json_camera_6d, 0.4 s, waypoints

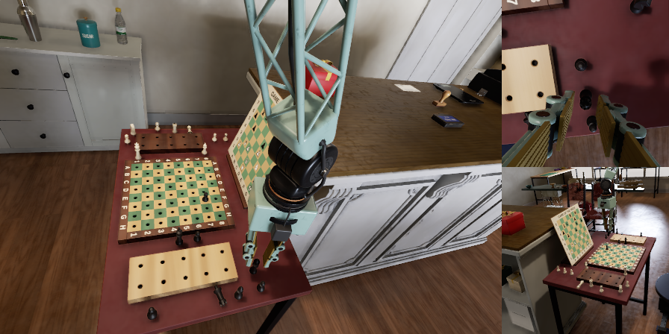R 20 227 635, -19 74 65, 98 13 15, 33. Base. Camera 662, 19 -74 -65
{"arm": {"position": [0.020, 0.227, 0.635], "rotation": [-0.029, -0.665, 0.747, 0.981, 0.125, 0.149], "gripper": 0.033}, "base": [0.000, 0.000, 0.000]}

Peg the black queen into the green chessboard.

{"arm": {"position": [0.015, 0.245, 0.651], "rotation": [-0.029, -0.666, 0.746, 0.981, 0.124, 0.149], "gripper": 0.025}, "base": [0.000, 0.000, 0.000]}
